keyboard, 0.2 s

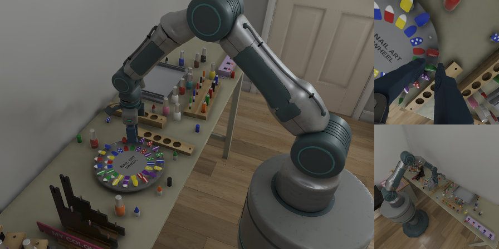R -152 813 902, 0 100 9, -6 -9 99, 25. Base. Camera 1672, 3 64 76, 100 -5 0

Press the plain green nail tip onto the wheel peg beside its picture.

> d1 f3 x25
